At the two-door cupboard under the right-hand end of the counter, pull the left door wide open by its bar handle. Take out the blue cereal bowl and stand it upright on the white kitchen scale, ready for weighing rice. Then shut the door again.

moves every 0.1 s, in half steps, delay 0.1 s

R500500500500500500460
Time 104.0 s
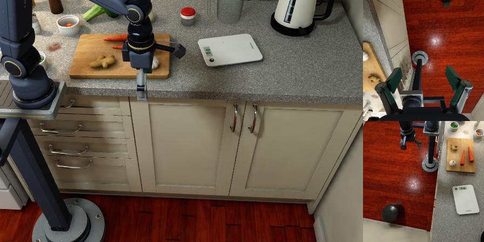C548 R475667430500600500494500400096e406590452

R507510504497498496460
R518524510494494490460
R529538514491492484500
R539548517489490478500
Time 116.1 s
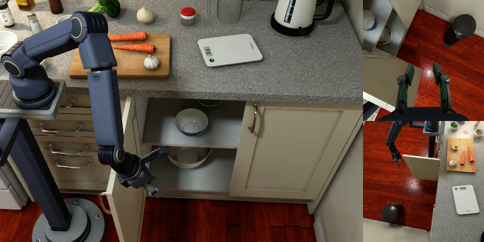C548 R484731396542588521542502409045e447625431

R549548581510500490500
R540550586510504494500
R534552589511504497500e527530526
R531552590511504497500e527534526
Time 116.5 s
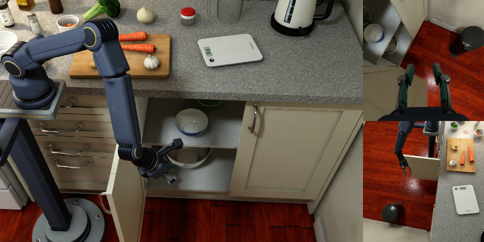C548 R493740412547584527542505410045e451629434

R530552587509506496500e525536525
R530550587509506496500
R533550586511504497500
R533550586511504497500
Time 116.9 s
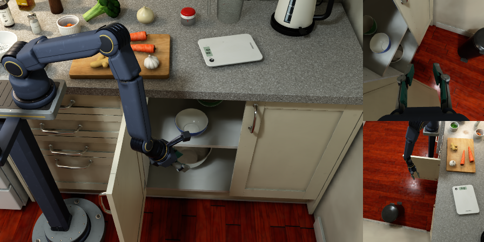C548 R500752431550581532539511409045e457637440

R529550589511504497500
R526552587511504497500
R523552588511504497500e519554540
R517552586509504496500
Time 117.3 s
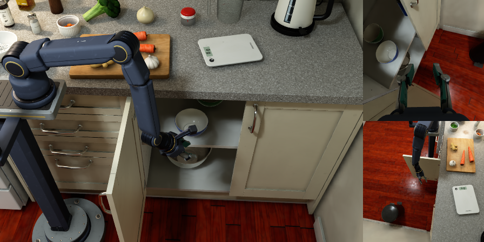C548 R507765454553576537536520409045e463651448

R510552585509504496500
R506554585509504496500
R501554582508504498500
R494552581508504498500
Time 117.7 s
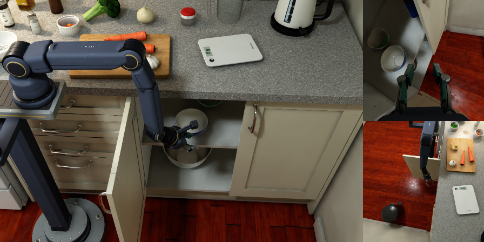C548 R509776471556572541534525409045e465661455

R491550579508504498500
R490548572508504498500e497556544
R491542563508504498500
R491534550505502498500
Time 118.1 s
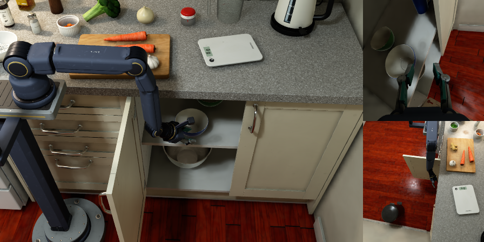C548 R507787488558569544532530410045e465674464

R494524536503502499500
R497512521503500499500
hold
hold
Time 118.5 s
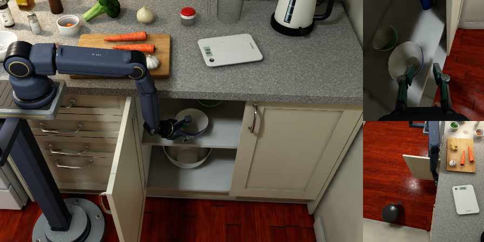C548 R506793497559567545531533411045e464681468

hold
R503504504
R508516514
R518528526502498501500e493534496
R527536533502496501500e491548488
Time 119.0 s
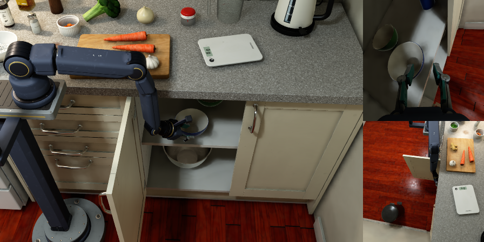C548 R507795498559567545531533411045e463683469

R532540533e486554488
R532538524498500499500e485554490
R531532514498502499500e484548491
R524522506498504499500e488534493
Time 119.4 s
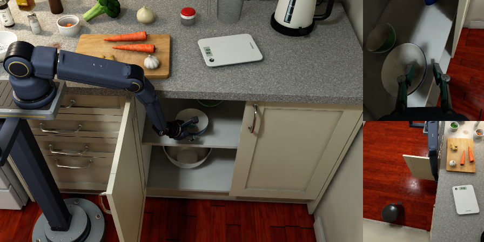C548 R515804505558567546533533411045e460697466

R513512500
hold
hold
R500500500500500500460
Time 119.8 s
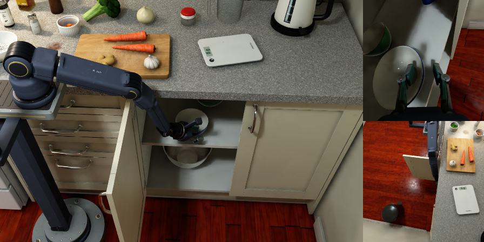C548 R517806506559567545531532411045e459699466

R500500500500500500460
R500500500500500500460
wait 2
R500500500500500500460
R500500500500500500464
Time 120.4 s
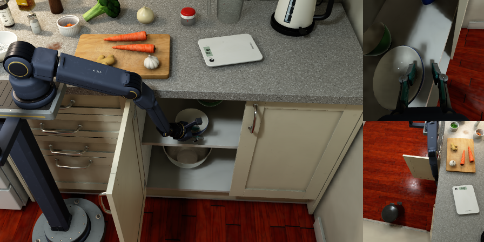C548 R517806506559567545531532411036e459699466

hold
hold
hold
hold
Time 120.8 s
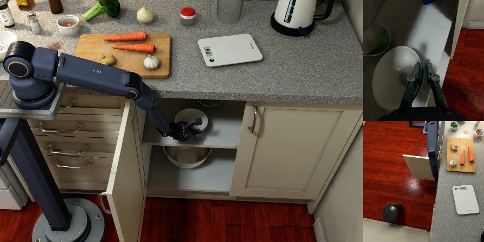C548 R517806506559567545531532411013e459699466

hold
hold
hold
hold
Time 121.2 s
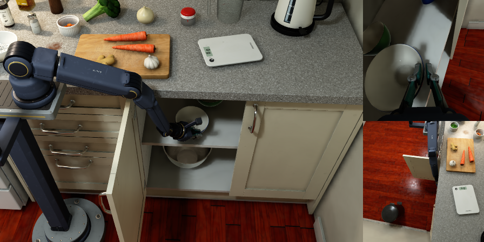C548 R517807506559567544531532410011e459699466

hold
hold
R500496500
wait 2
R496490475
R492480448
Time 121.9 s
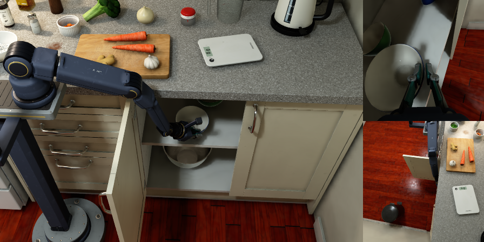C548 R517806505559567545531532410011e459698464

R491474429
R493468417500504500500
R496462407496506498500
R501458402494508499500
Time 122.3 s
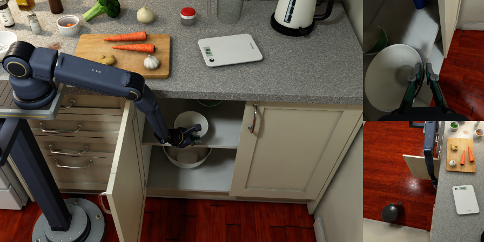C548 R516801491560567544530531410011e462691456

R504458400494510499500
R504456400495512497500
R503454402495512497500
R504450404495510497500
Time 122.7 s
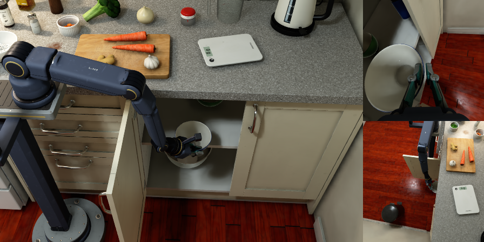C548 R516791469564568536524526407011e463680445

R505440412496510498500e495442463
R507430420496512498500
R508420431496510498500
R507410440496510498500
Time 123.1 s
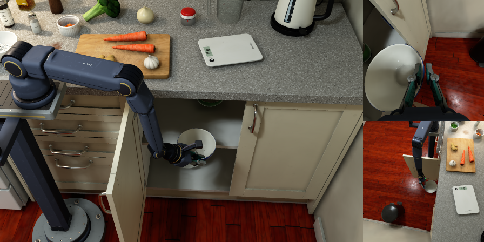C548 R518778449568568527517521404011e462667437

R510402457498510499500
R511398472500508500500
R510394485500508500500
R510392494500508500500
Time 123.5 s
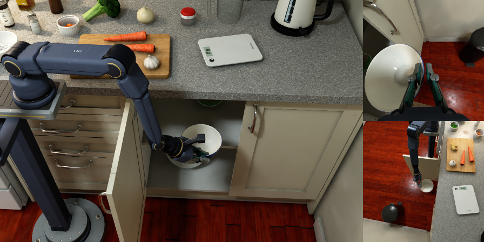C548 R519757439570569521511519402011e458647433

R510392503503506499500
R511392506503506499500
R510392507503506499500
R510392507503506499500
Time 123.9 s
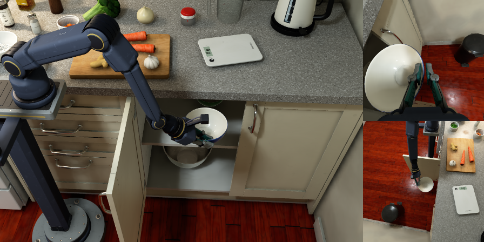C548 R521734438570569517505518402011e450627435

R510394510502506501500
R514396517502506501500
R518402530503508499500
R523412549503508499500
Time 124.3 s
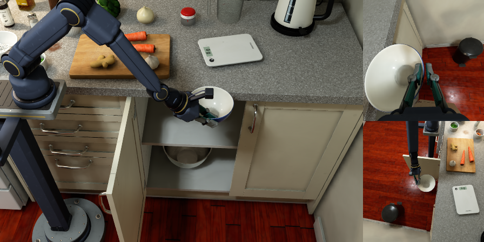C548 R523710441570570513501518402011e438611437

R528436570501506498500
R529460584501504498500
R529480589
R530492591503502499500
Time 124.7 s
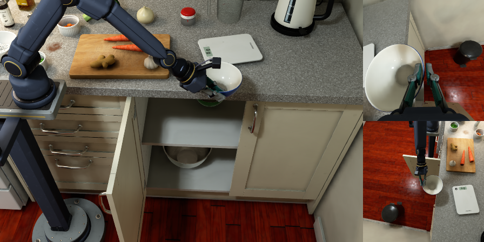C548 R529696455571569510495518402011e434605448

R529502593
R527504592500502500500
R528502590500502500500
R528502590501502498500
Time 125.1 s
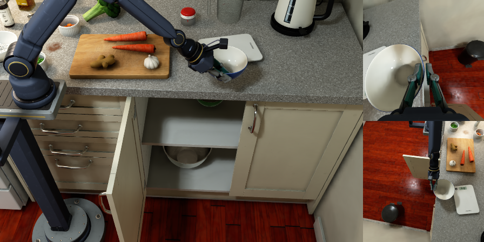C548 R536696478571570508493518402011e439609470

R528502590501502498500
R527502592503502499500
R528502590503502499500
R529502589501502498500e515540544
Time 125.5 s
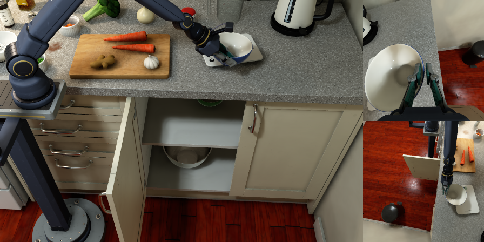C548 R543697499572570506491518402011e441616485

R526502582e517540536
R523502571503502499500
R518502555
R512500541
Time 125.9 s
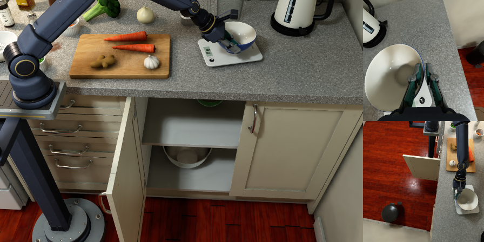C548 R548697515572570504489517402011e444623492

R506498522
hold
hold
hold
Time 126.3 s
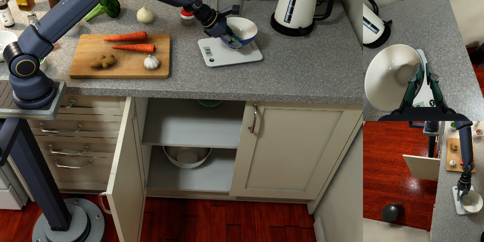C548 R549698520572569505489518402011e445627494

hold
hold
R500500500
hold
hold
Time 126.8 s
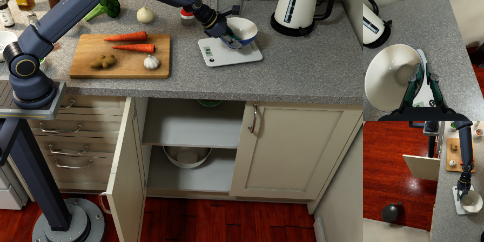C548 R549698520572569505489518402011e445626494

hold
R500514500
R500528500
R500530500
R499522502
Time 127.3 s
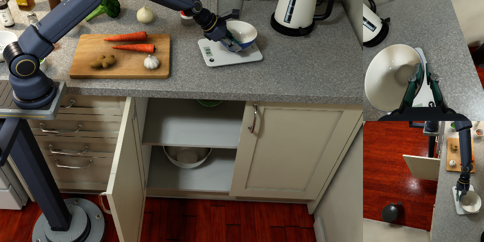C548 R549702520572569505489518402011e445628495

R498512499
hold
hold
R500502500500500500522
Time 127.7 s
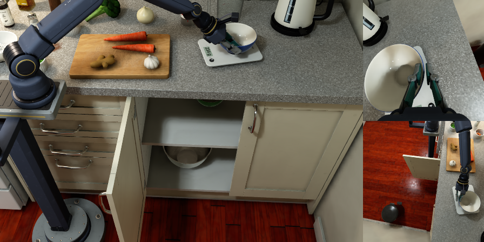C548 R549704520572569505489518402011e446630496

hold
hold
hold
hold
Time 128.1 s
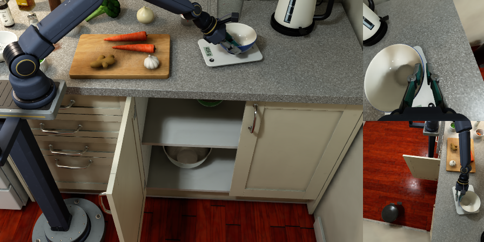C548 R549704520572569505489518402015e446630496

hold
hold
hold
R497498501
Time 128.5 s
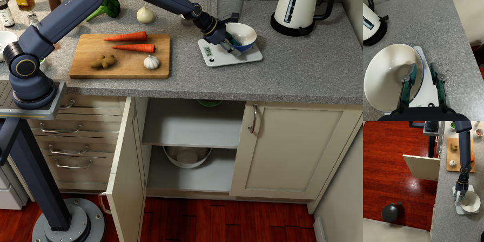C548 R549704520572569505489518402033e446630496

R488480500
R477462497
R464454487
R457456474
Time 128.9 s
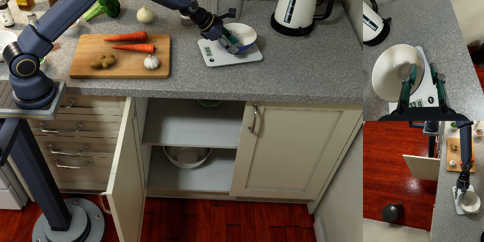C548 R544697519572569505490518402033e441622495

R451476448496498498500
R447502426496496498500
R447514414496494498500
R449518410496494498500
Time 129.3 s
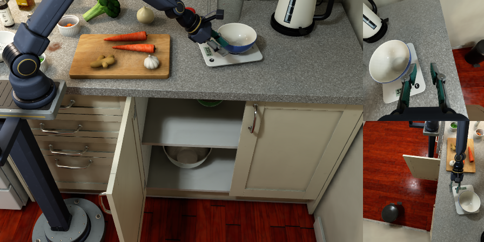C548 R534695506573568506492517402033e434614493

R447520410496496498500
R447520410496496498500
R449518410496496498500
R449520409495496497500e499490486
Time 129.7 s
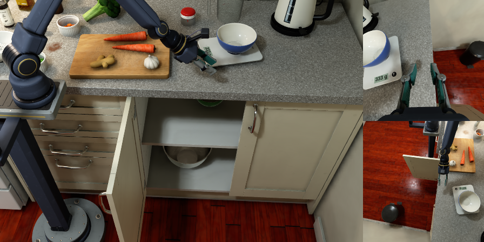C548 R523699486574566507497515401033e429608490

R449518410495494497500e504494484
R449518410496494498500e509496475
R449520410496496498500e516498470
R449520410496496498500e521502466
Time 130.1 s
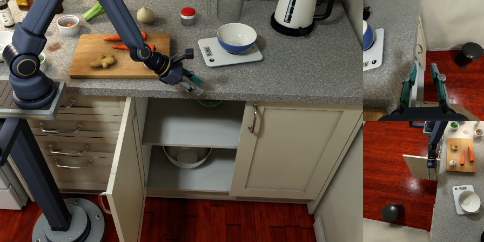C548 R511703466576565509501512401033e430606486

R449518410496496498500e526506462
R448518412496494498500e530512457
R449518410496494498500e535516453
R449520410496496498500e539522446
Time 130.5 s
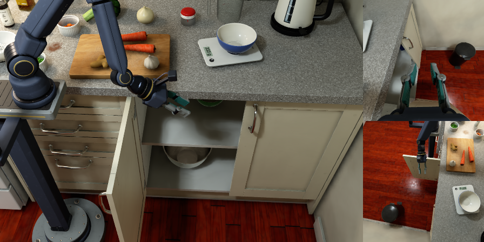C548 R498707443577563510506509401033e438609475

R449520410496496498500e538526439
R449518410496494498500e536530433
R449518410496494498500e535534428
R448518412496496498500
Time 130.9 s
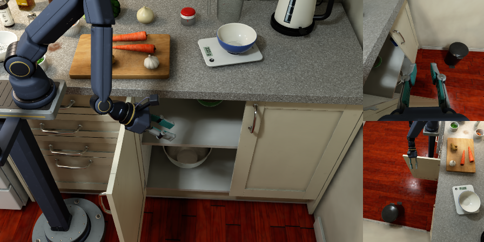C548 R488711426578562512510506401033e444613464

R448518412496496498500
R449518410496494498500
R449520410497494496500e513546414
R449520410497496496500e506550414
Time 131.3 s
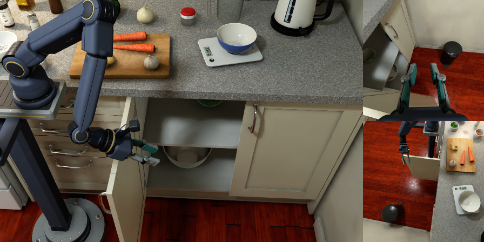C548 R477715406578561513514504401033e449621445

R448518412496496498500e494544415
R443518417496496500500e488542418
R428520431495496504500e484536430
R414520453495498509500e481528442
